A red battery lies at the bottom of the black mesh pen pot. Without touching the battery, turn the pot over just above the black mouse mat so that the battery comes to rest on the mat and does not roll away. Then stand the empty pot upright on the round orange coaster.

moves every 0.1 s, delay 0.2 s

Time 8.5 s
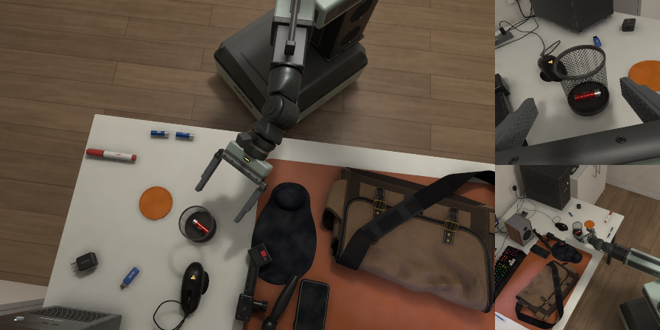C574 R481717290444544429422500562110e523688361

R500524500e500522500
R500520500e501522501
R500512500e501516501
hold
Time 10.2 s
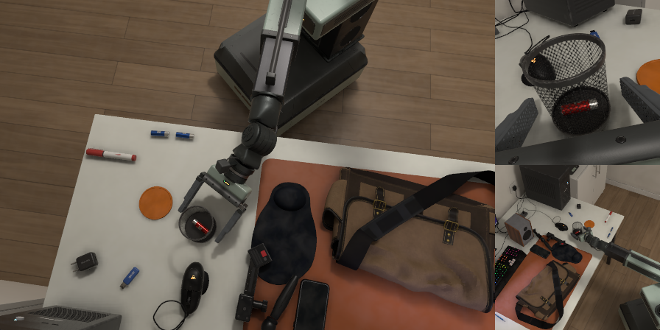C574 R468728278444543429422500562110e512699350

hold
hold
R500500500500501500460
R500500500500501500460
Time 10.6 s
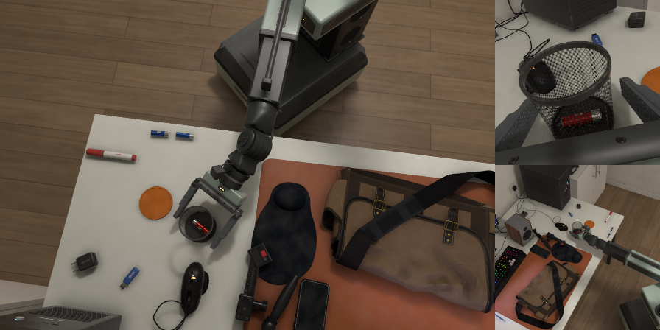C574 R466728275444543429422500562110e510699347

R500500500500500500460
R500500500500500500460
R500500500500500500490
R500500500500500500490
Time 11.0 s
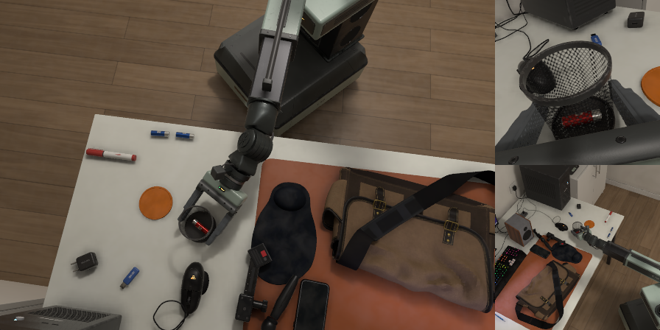C574 R466728275443543430422500563079e510699347

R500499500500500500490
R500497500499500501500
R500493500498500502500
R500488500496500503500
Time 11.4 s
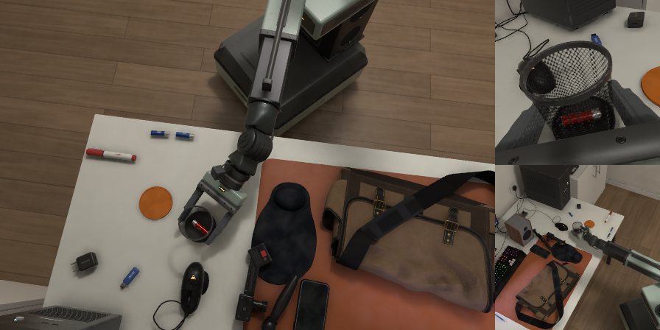C574 R466728275443542430422500563079e510699347

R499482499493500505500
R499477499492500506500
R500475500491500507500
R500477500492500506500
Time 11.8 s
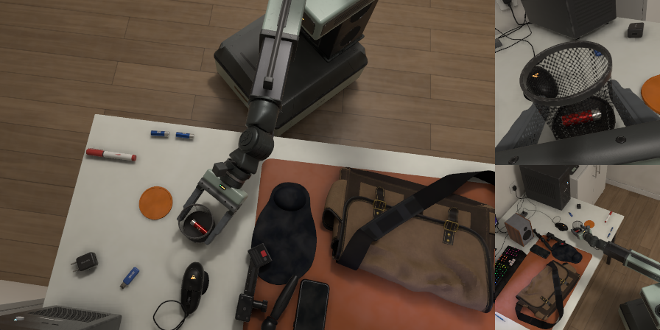C574 R466724275441536427422500563079e511699348

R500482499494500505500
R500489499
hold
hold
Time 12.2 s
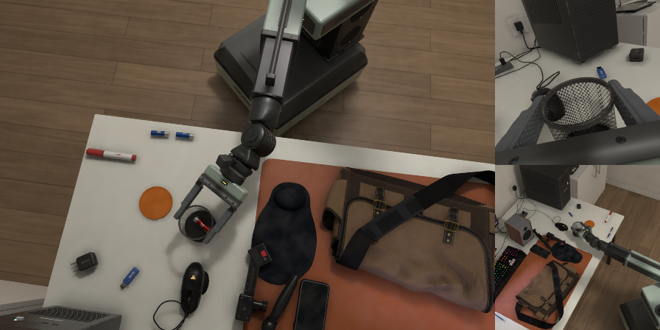C574 R466715275439523424422500563081e512699350

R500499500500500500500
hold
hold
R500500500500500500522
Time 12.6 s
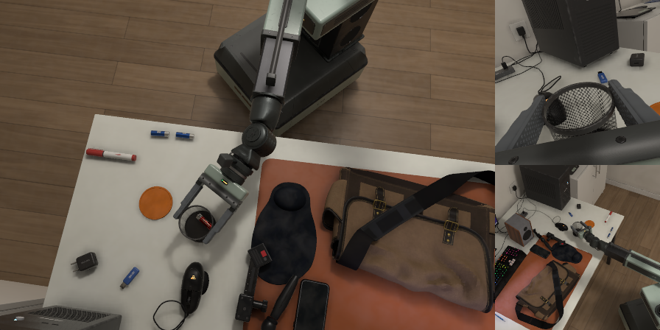C574 R466714275439521424422500563081e513699350

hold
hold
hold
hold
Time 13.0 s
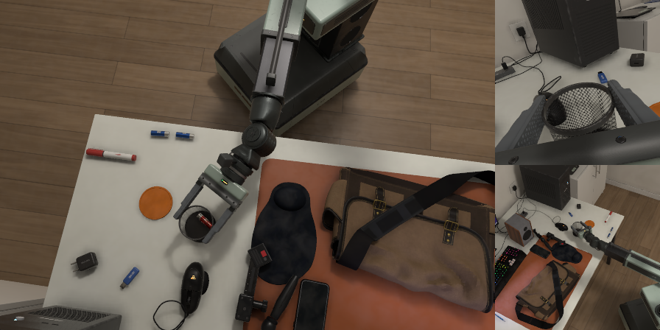C574 R466714275439521424422500563079e513699350

hold
hold
R500504500502500499500
R500508501503500498500
R500513501504500496500
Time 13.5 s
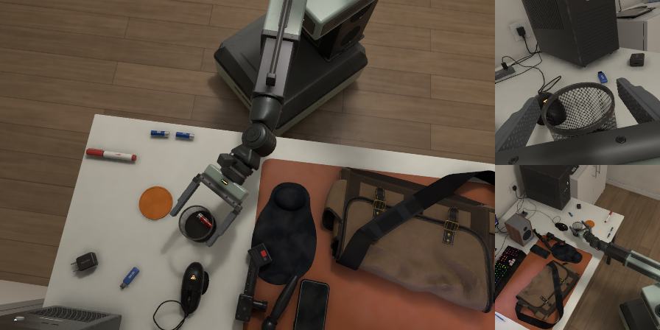C574 R466714275439522424422500563101e513699350

R500516501506500495500
R501518500507499495500
R501518500506499495500
R500517501506500495500
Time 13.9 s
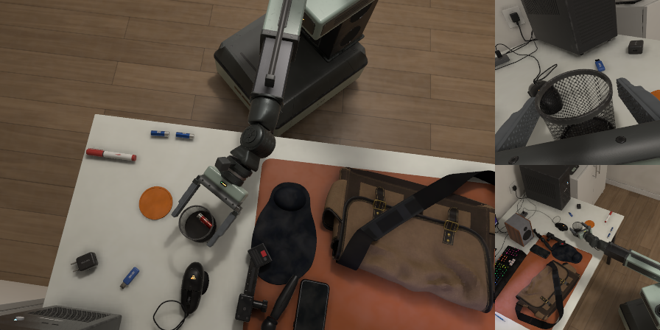C574 R466720275440530426422500563101e512699349

R500516501506500495500
R501513501505500496500
R500508501
R500504500501500499500
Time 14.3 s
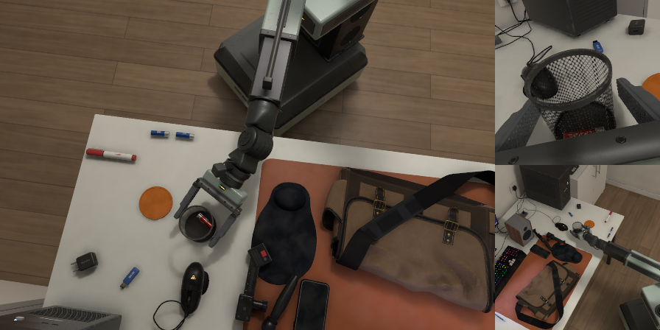C574 R466727275443541429422500562101e510699347

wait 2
R500500500500500500460
R500500500500500500460
R500500500500500500460
hold
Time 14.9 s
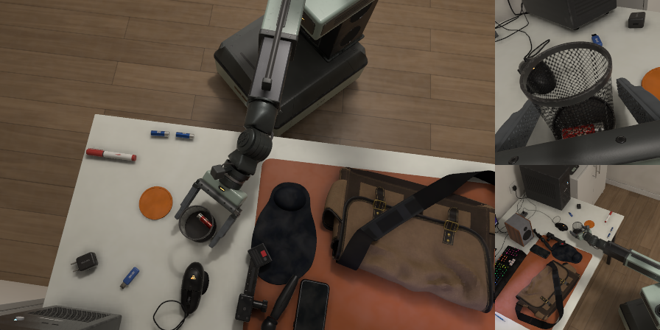C574 R466728275444542429422500562101e510699347

R500500500500500500460
R500500500500500500490
R500499500500500500490
R500497500499500501490
R500494500498500502500
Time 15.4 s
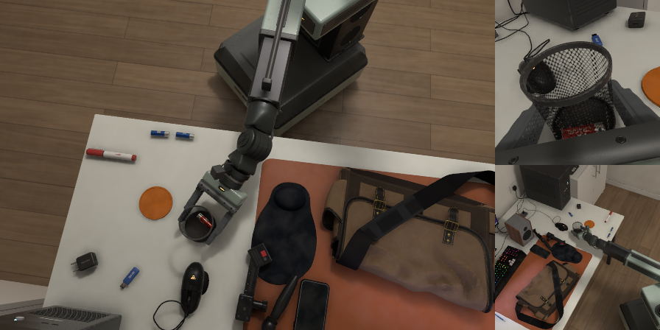C574 R466728275444542429422500562079e510699347

R500488500496500503500
R499482500493500505500
R499477500492500506500
R500475499491500507500
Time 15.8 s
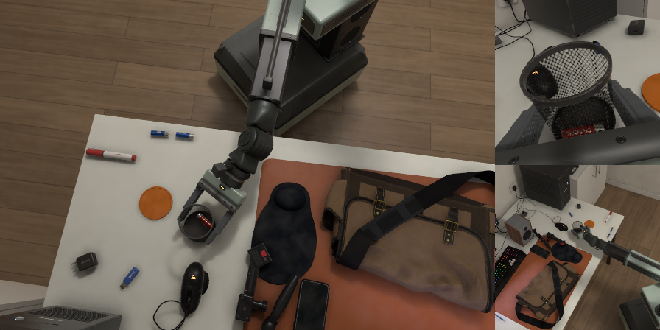C574 R466725275442537427422500562079e510699348

R500477499492500507500
R500482499494500505500
R500489500
hold
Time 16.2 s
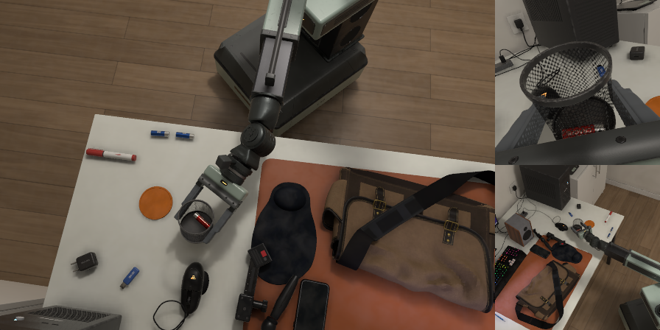C574 R466716275440524424422500562079e512699350

hold
R500499500500500500500
hold
R503499500501499502500
R506498501503498505500
R512497502506497509500
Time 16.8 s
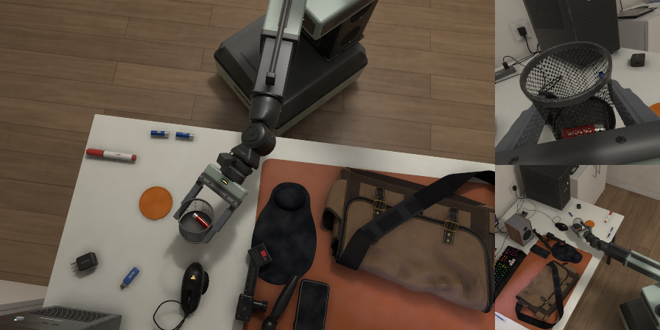C574 R466714275439521423422500562079e513699351

R517495503508496513500
R520494503509495515500
R520494503509495516500
R520494503509495516500
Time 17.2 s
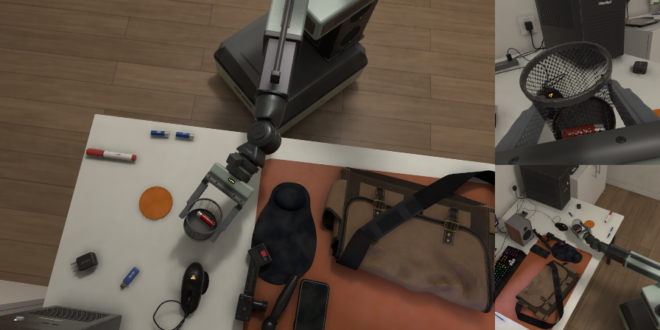C574 R471713276440520423420485558079e516699352

R520494504509495516500
R520494504509496516500
R520494504509496516500
R520495504509496516500
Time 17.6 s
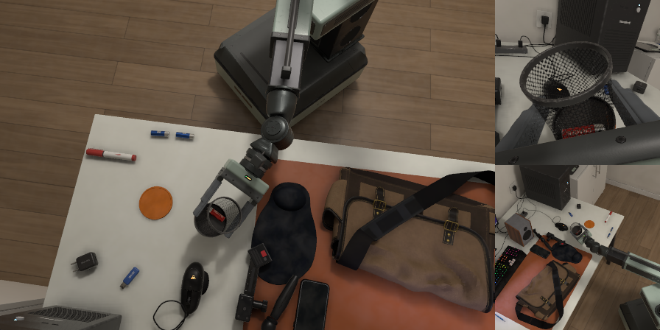C574 R479710277441516421423459549079e523699355

R519494505509496516500
R520494505509496517500
R518495505509496517500
R515499505510496515500
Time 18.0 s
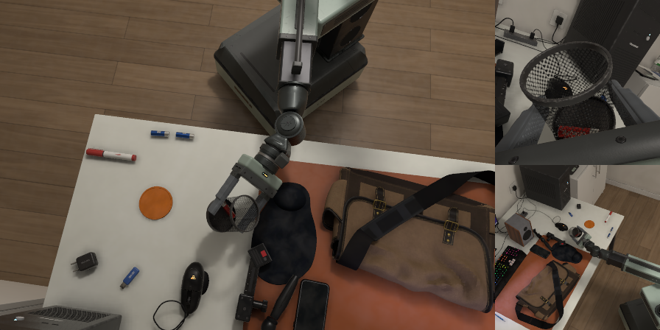C574 R488708279442513419433436537079e529699358

R511504504512497514500
R506509503514497513500
R503513502515497511500
R502515502515497511500
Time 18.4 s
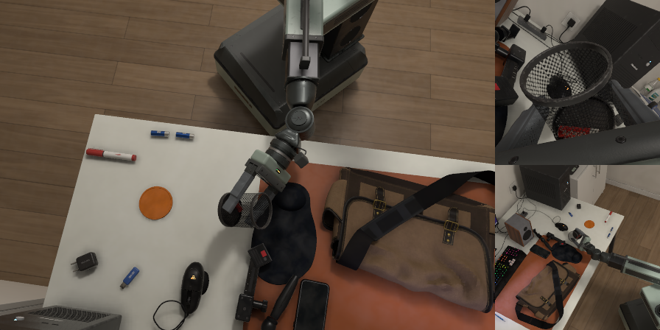C574 R494708281444512418449417522079e534699361

R502515502516496511500
R502514501515496511500
R503512500515496511500
R504511499514495512500
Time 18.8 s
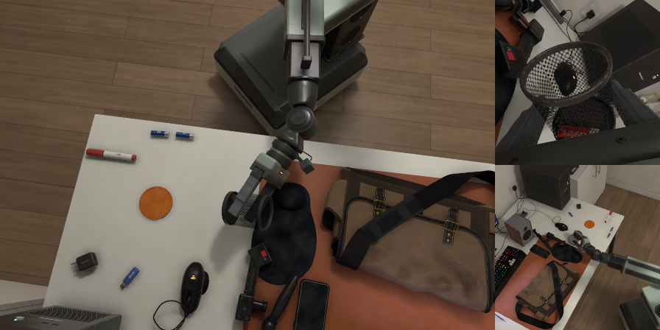C574 R495713282445520419464407501079e534699361

R503510498514495512500
R503509498513495511500
R504507498511495510500
R503505498509496509500
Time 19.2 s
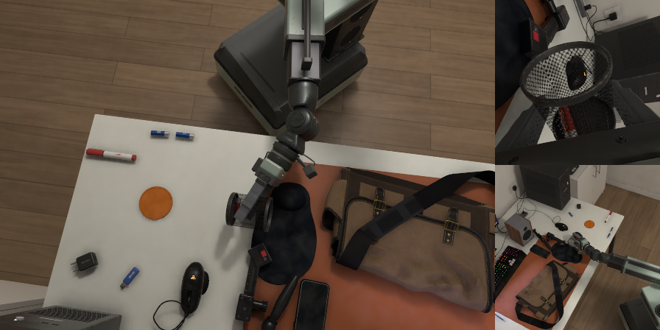C574 R497718281446528421484404477079e535699359

R503504498508497508500
R503502499506497507500
R503501499505497506500
R502501499504498504500
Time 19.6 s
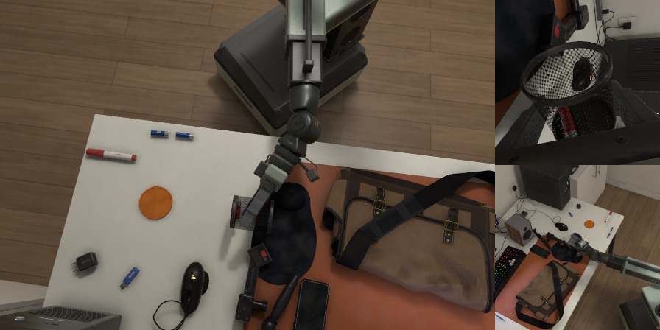C574 R498720281446531422497406465079e536699358

R501501499503499503500
R501500499502499503500
R501500499502499503500
R501500500502499503500
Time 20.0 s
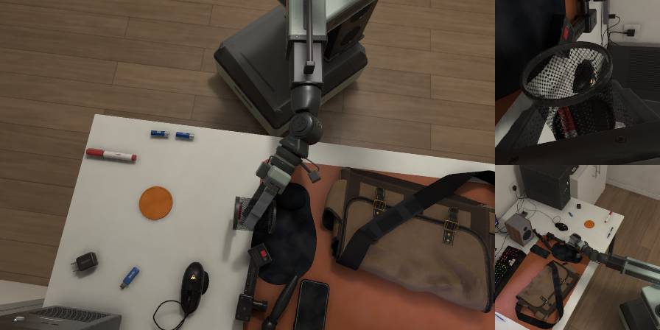C574 R499721280446532422505409459079e536699357

R501500500502499502500
R501499500502499502500
R501499499502499502500
R501500499502499502500
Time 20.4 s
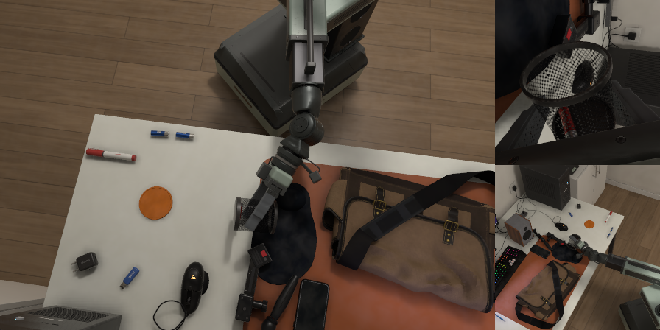C574 R499721280446532422509410457079e537699357

R501500500502499502500
R501499500501499502500
R500499500501499502500
R500500499502499502500
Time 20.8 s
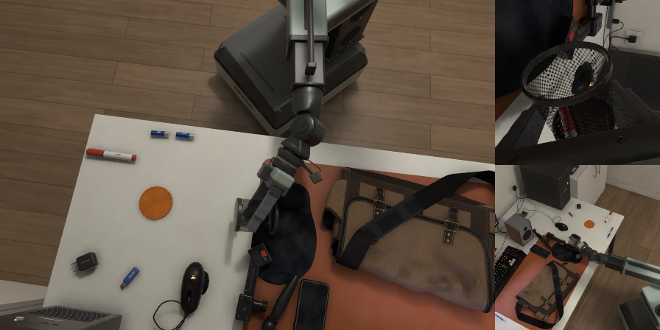C574 R500721280446532422513412455079e537699357

R501500499502499502500
R501500500502499502500
R501500500502499502500
R501500500501499502500
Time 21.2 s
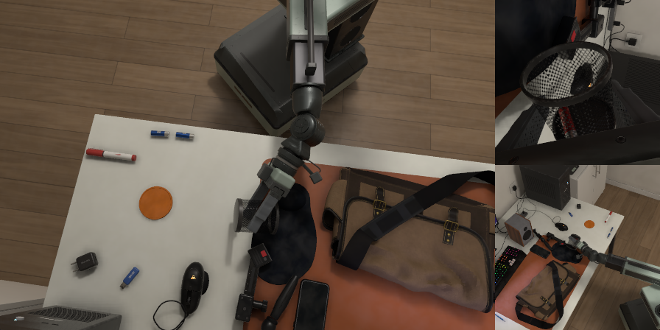C574 R500721279447532422517414453079e537699357

R501499499502499502500
R501499499502499503500
R501500499502499503500
R502500500502499502500
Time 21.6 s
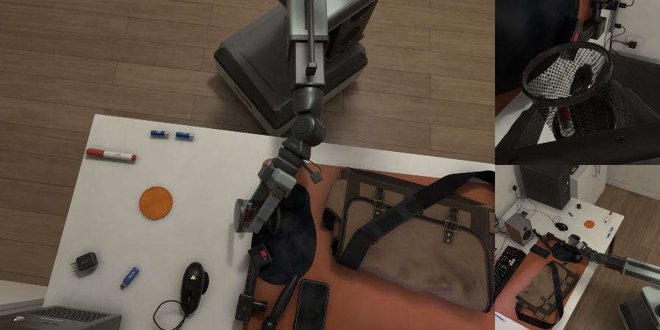C574 R500721279447532422520415451079e538699356

R502500500502499502500
R502499500502499503500
R502499499502498504500
R502498499503498505500
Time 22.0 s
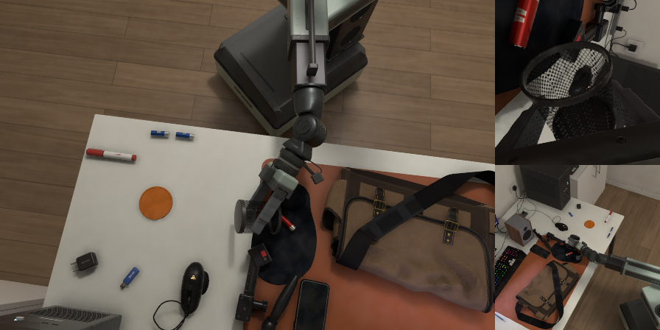C574 R501721279447533422524417449079e538699356

R502498499503498505500
R503498499503498506500
R504497499503497507500
R505496499504497509500
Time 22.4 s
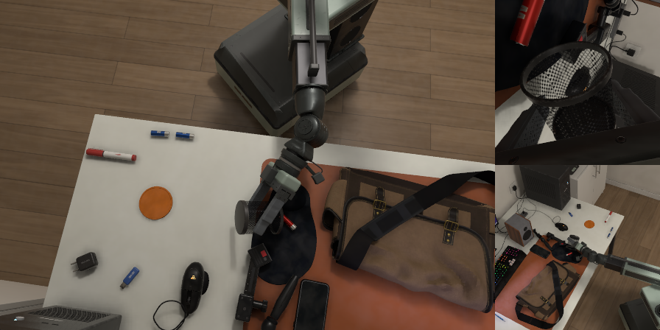C574 R502721279446532422531421447079e539699356

R505496499505496510500
R505496498506496512500
R503494498506496513500
R493491499503497511500
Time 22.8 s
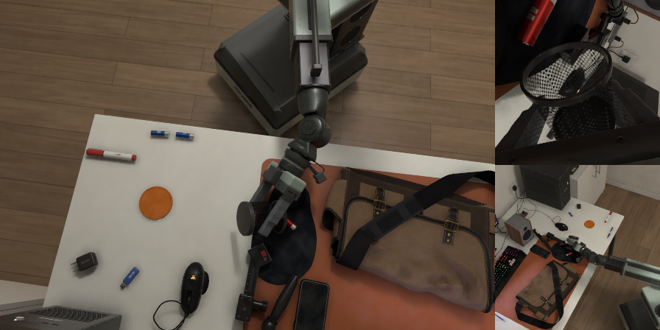C574 R504720278446530421543429444079e540699356

R483488500498498507500
R483488500496499504500
R491490500496500503500
R497494500
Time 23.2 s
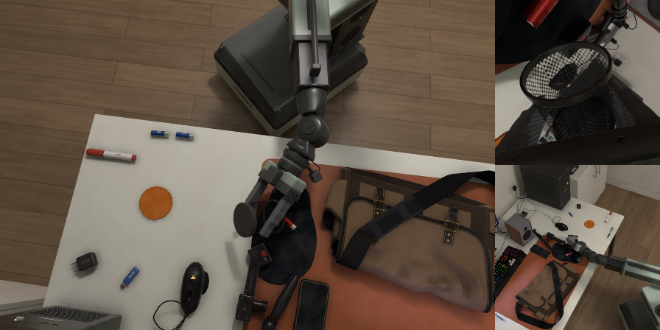C574 R501716278446525420555439443079e539699356

R499497500
hold
hold
R500498500498501499500
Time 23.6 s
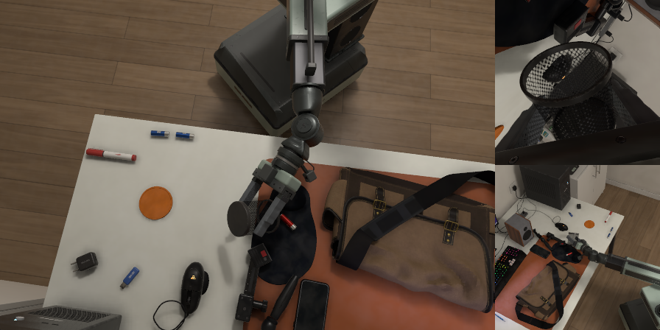C574 R499714277445521419557439445079e537699356

R500497500496501496500
R499494500492502492500
R496492500488504488500
R487494501485506484500
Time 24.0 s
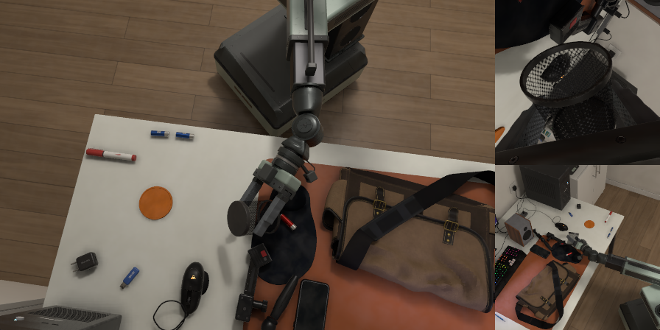C574 R499713277445520419554434447079e537699356

R478496502484507480500
R473498503483508478500
R472499504483508478500
R472499504483508478500
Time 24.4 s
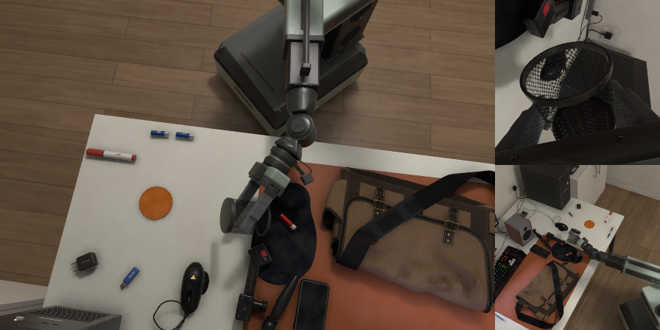C574 R491711278442517420525411463079e532699356

R472500504483508478500
R472500504483508478500
R472499505482508479500
R472499506482508479500
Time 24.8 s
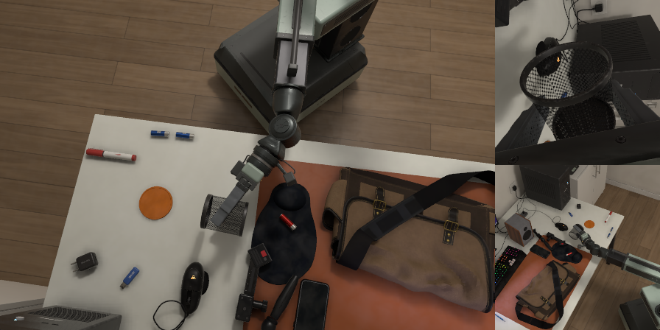C574 R480711279439517423494402483079e526699356

R473499506482508479500
R472499506482508479500
R473499507481508479500
R472500507481509479500
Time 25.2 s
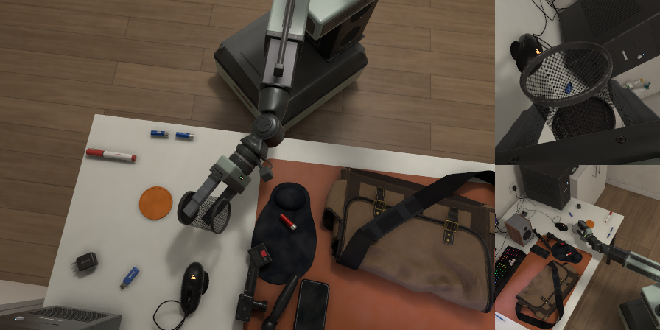C574 R468711282436517425463408511079e517699356

R473500507481509480500
R472499508481508480500
R473499509480508480500
R472500509480508480500
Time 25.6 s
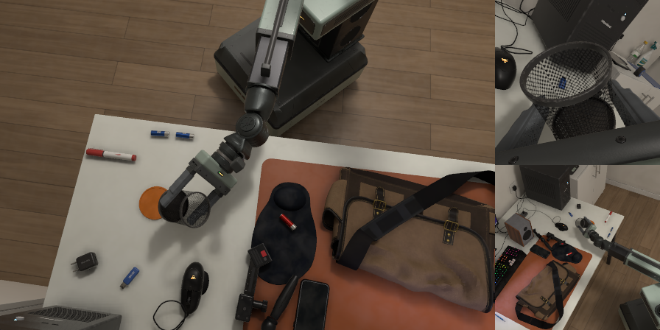C574 R456711284432517429440430540079e509699356

R473501509481508481500
R473504510483508481500
R476508509484508480500
R477511509486508480500
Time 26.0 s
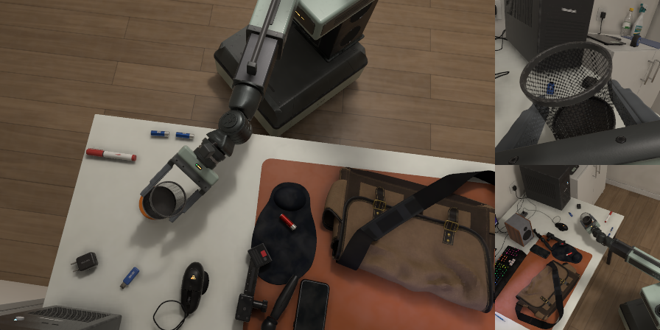C574 R444711288429518432430465563079e501699357

R481514508489508482500
R487518506496505486500
R495521503502502489500
R499520501505501492500
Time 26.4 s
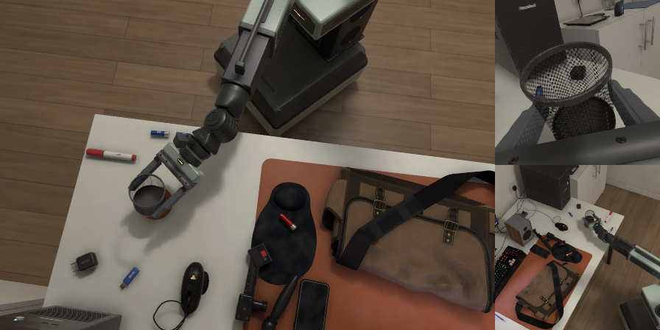C574 R435716292428525436433497574079e494699358

R500517501505501494500
R501513500504500495500
R501510500503500496500
R501507500
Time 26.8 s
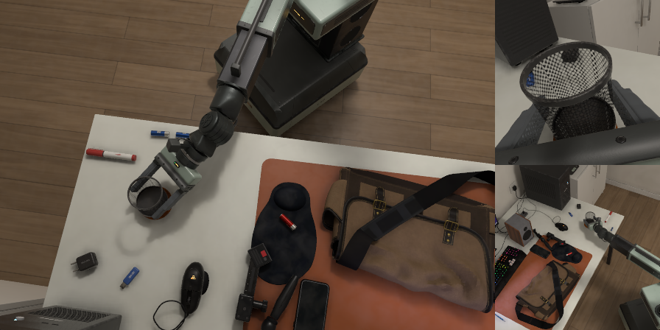C574 R434724292430537439434500575079e491699356

R500504501502500499500
R500502501
hold
hold
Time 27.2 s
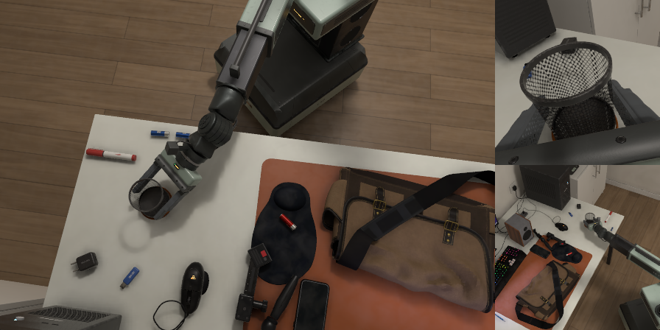C574 R435726292431540440434500575079e490699356

R500501501500500500531
hold
hold
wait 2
R500498500
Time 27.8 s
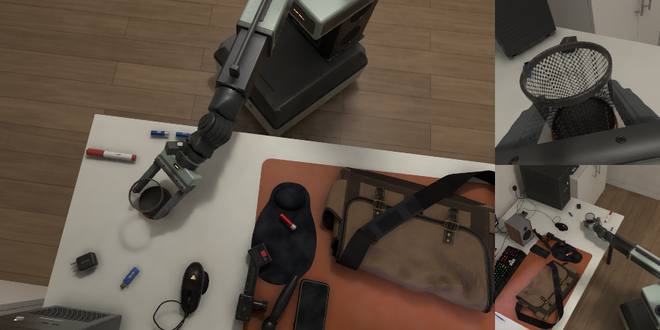C574 R435727292432541440434500575079e490699355

hold
hold
R501498502
R504497504499500501500
